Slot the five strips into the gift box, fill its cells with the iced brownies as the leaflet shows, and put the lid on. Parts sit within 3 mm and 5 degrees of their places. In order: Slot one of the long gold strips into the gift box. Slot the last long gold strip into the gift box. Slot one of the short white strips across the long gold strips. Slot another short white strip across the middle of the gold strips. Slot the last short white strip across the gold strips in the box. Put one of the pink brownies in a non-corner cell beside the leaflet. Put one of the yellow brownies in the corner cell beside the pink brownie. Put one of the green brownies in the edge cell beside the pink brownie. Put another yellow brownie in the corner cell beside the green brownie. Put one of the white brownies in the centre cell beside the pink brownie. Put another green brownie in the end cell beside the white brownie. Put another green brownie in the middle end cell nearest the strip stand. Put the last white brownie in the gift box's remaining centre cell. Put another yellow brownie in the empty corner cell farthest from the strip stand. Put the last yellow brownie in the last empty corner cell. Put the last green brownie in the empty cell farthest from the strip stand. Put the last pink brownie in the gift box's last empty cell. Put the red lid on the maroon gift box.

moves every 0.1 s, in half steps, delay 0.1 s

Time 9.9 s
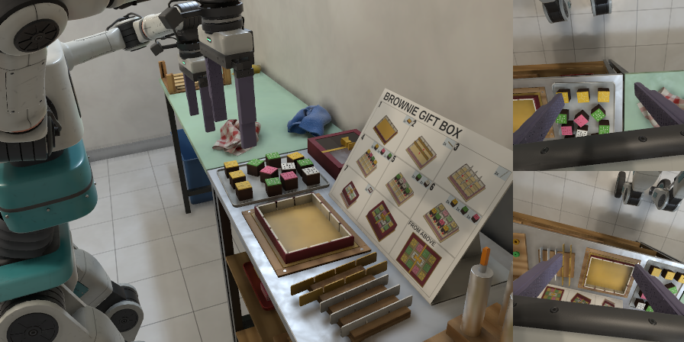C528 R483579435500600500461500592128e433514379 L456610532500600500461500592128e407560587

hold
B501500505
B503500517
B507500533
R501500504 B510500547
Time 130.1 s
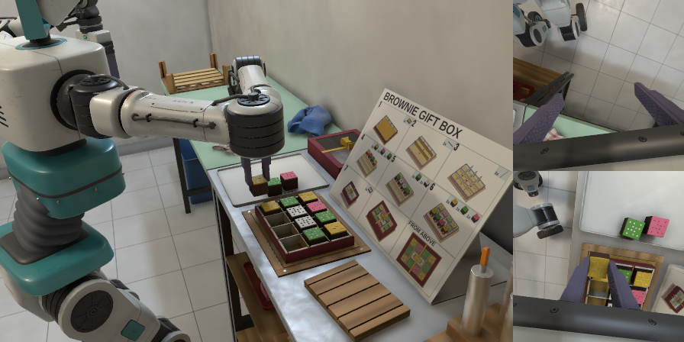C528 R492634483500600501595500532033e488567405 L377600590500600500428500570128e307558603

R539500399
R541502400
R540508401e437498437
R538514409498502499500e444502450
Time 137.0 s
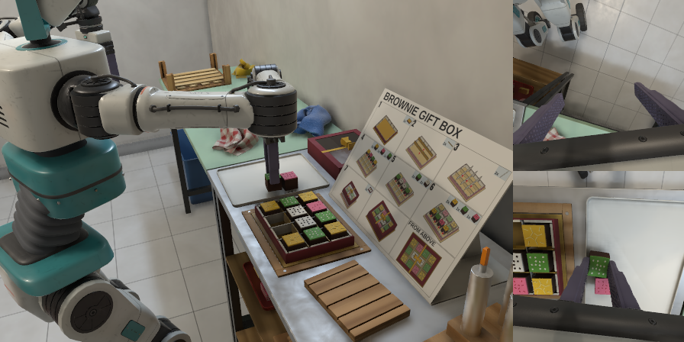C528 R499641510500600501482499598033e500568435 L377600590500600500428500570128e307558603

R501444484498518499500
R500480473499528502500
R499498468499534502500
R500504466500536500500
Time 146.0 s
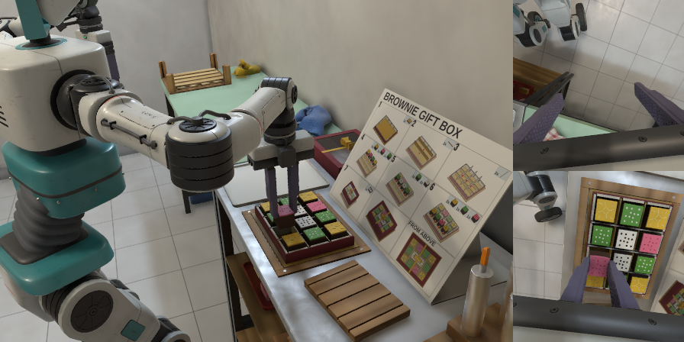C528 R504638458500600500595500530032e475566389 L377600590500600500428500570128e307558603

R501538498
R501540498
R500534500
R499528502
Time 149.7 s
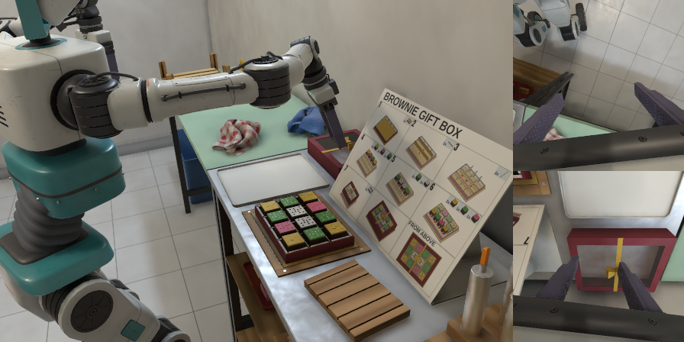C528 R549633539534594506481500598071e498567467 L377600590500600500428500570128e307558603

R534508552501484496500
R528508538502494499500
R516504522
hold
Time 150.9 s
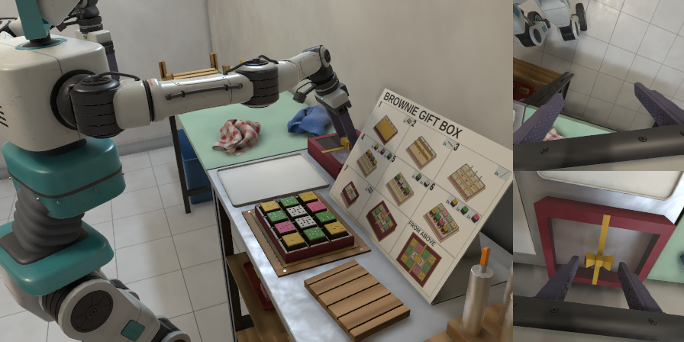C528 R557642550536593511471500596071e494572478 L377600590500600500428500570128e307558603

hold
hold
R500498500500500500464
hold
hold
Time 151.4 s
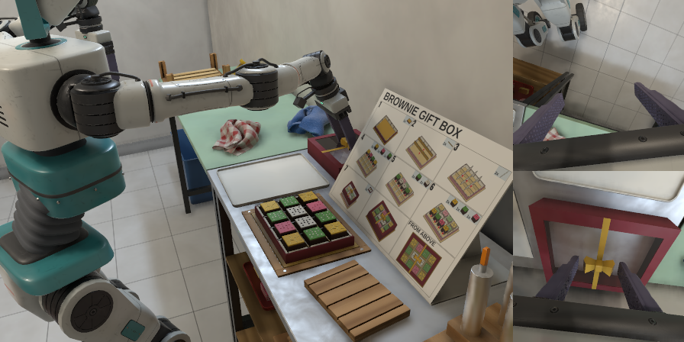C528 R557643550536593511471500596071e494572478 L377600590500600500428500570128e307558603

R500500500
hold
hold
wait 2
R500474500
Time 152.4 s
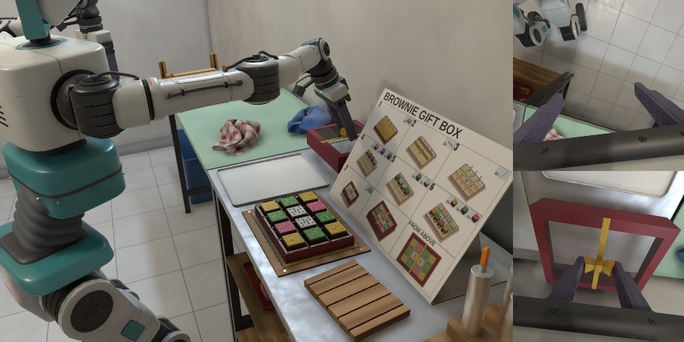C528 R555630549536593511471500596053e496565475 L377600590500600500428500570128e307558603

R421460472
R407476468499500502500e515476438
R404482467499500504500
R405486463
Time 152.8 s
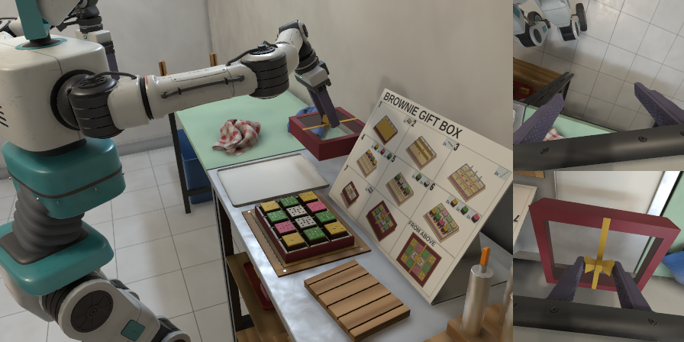C528 R537621544536592511471500596053e499560461 L377600590500600500428500570128e307558603

R408488458
R411494448499500504500
R420500438
R444508422
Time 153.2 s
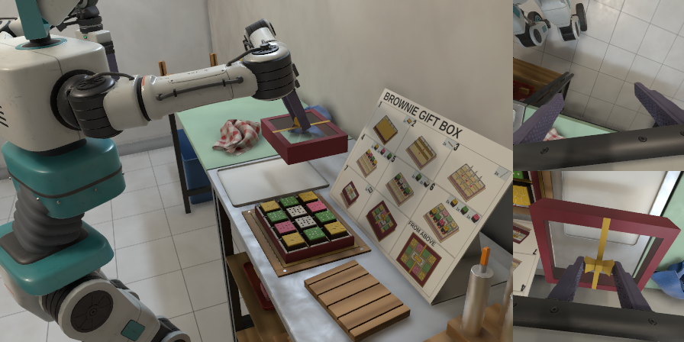C528 R517619533536593512471499596053e501559449 L377600590500600500428500570128e307558603

R467514409498498501500
R486520402
R501522400
R507522400
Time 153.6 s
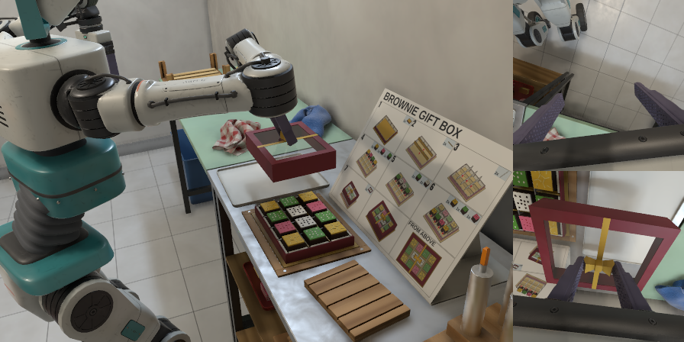C528 R511622513535593512470500595053e498562428 L377600590500600500428500570128e307559603

R508520398
R506516397
R505514399
R503514401500500500500
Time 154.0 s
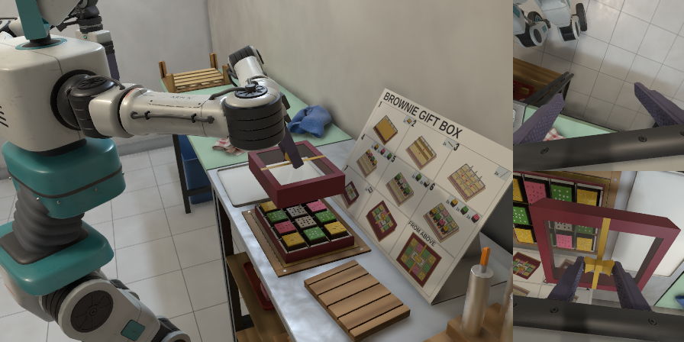C528 R513626490535593512470500595053e488565405 L377600590500600500428500570128e307559603

R502516402
R503516415498500499500
R505518437498500499500
R504526466
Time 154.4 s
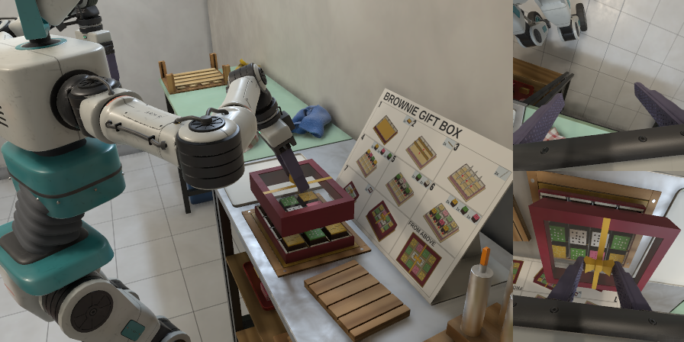C528 R514630470535593512469500595053e473568388 L377600590500600500428500570128e307558603

R502530486500500500500e484508491
R501520496
hold
hold
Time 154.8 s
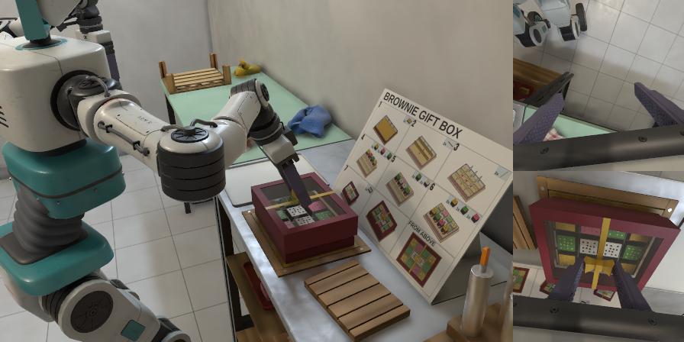C528 R514635467535593512469500595053e472569387 L377600590500600500428500570128e307559603

hold
R500506500
R500514500
R500520500
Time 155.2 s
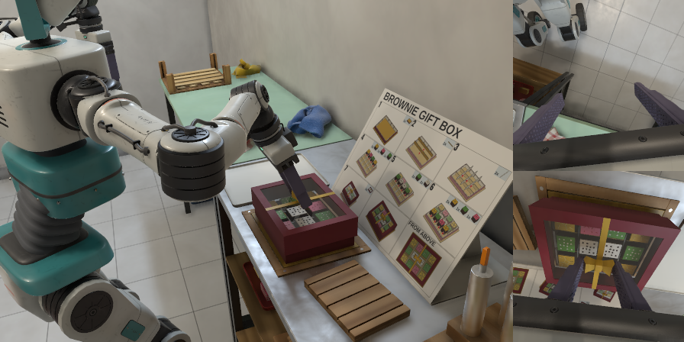C528 R514636467535593512469500595053e472568387 L377600590500600500428500570128e307559603

R500522500
R498522499
R500520500
R500514500
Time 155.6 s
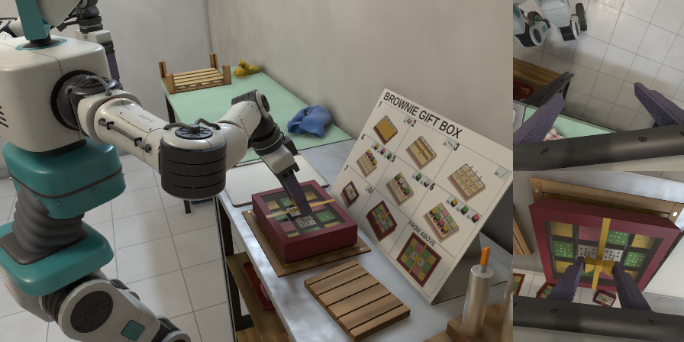C528 R514641467535593512469500595053e472568387 L377600590500600500428500570128e307559603

hold
hold
hold
R500500500502500501513
hold
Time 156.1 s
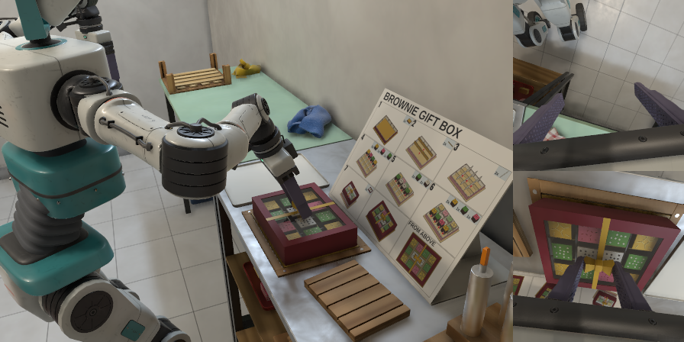C528 R514642467535593512469500595053e472568387 L377600590500600500428500570128e307559603

hold
hold
R500488500
R500466500
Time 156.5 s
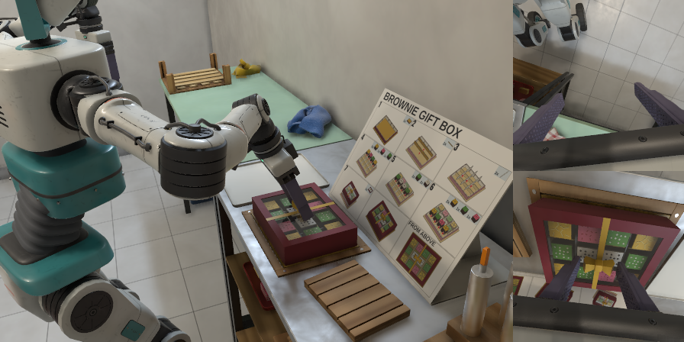C528 R514641467535593512469499595066e472568387 L377600590500600500428500570128e307559603

R504444501500500500512
R511428499
R515420498500500500515
R518422497
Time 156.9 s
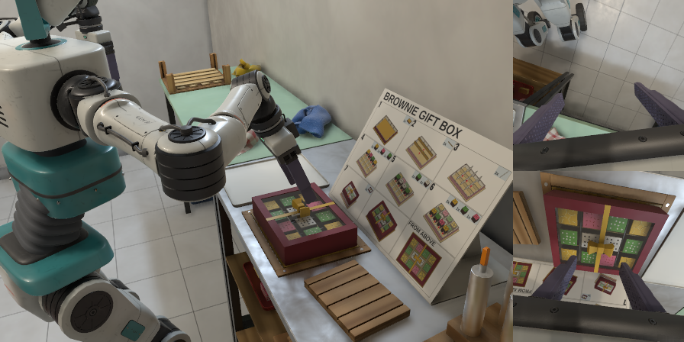C528 R516625467535593513469499595093e472568387 L377600590500600500428500570128e307559603

R517436499498500499507
R513454500
R508472500
R504488499
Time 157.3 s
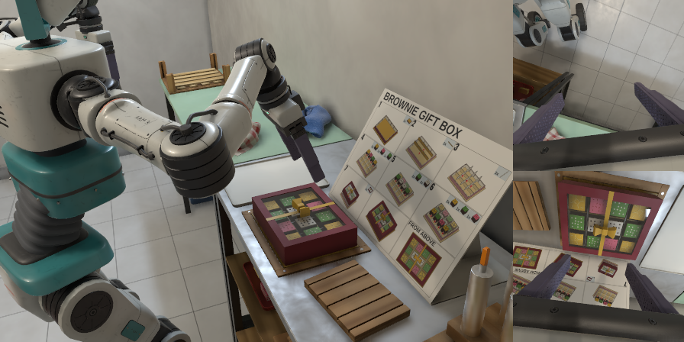C528 R519614467536593512469500595100e474568388 L377600590500600500428500570128e307559603

R500498500
R500500500
hold
hold
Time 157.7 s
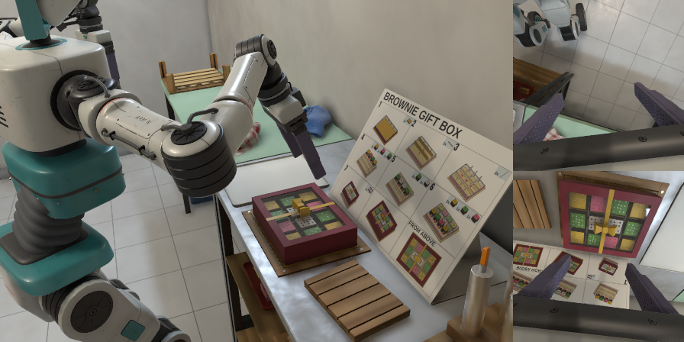C528 R519614467536593512469500595100e474568389 L377600590500600500428500570128e307559603

hold
hold
hold
hold
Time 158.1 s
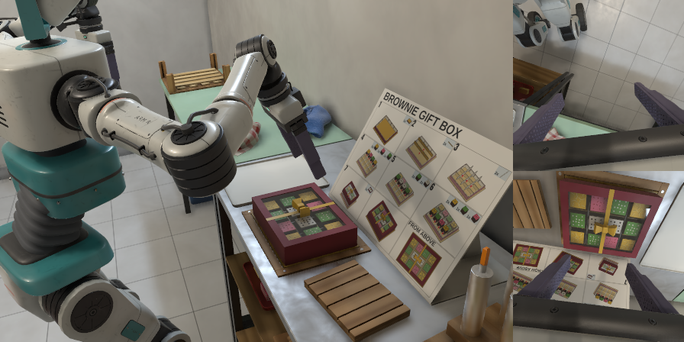C528 R519614467536593512469500595100e474568389 L377600590500600500428500570128e307559603

done
